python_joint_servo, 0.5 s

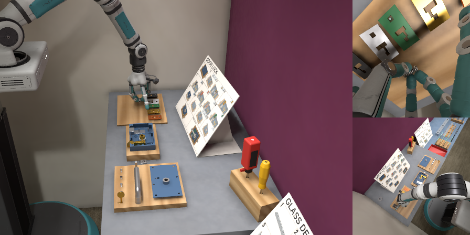R joints -27 57 94 0 29 -150, 547 251 866, 0 0 -100, -100 5 0, 10, tips 0 -13 147, 102 -33 138, 8 11 146, -7 10 147, -102 -33 138. Torso joints 826. Base. Camera 452 -1350 1713, 15 85 -51, 99 -16 2
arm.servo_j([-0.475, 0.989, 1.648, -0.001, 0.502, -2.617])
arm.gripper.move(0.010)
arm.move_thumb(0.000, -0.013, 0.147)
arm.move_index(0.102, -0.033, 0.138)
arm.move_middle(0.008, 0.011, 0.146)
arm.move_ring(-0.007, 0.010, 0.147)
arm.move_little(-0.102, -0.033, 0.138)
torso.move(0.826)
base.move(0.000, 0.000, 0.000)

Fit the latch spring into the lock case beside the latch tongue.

arm.servo_j([-0.324, 0.855, 1.785, -0.029, 0.533, -2.337])
arm.gripper.move(0.000)
arm.move_thumb(0.000, -0.008, 0.145)
arm.move_middle(0.007, 0.009, 0.145)
arm.move_ring(-0.006, 0.006, 0.145)
arm.move_little(-0.101, -0.033, 0.137)
